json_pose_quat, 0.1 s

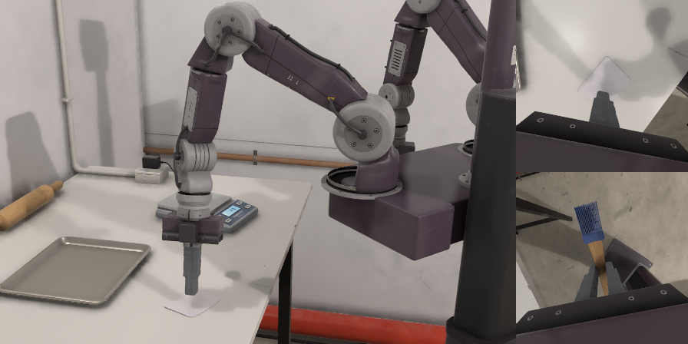R 323 -148 86, 0 2 -100, -70 -71 -1, 18. L 249 444 39, -15 14 -98, -67 -74 0, 0. Camera -700 900 632, 80 -51 -32, -54 -84 1
{"right": {"position": [0.323, -0.148, 0.086], "rotation": [0.008, -0.925, 0.381, 0.003], "gripper": 0.018}, "left": {"position": [0.249, 0.444, 0.039], "rotation": [0.037, -0.929, 0.355, 0.095], "gripper": 0.000}}

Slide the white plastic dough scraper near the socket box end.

{"right": {"position": [0.322, -0.187, 0.085], "rotation": [0.002, -0.925, 0.381, 0.001], "gripper": 0.000}, "left": {"position": [0.250, 0.445, 0.039], "rotation": [0.038, -0.929, 0.355, 0.095]}}
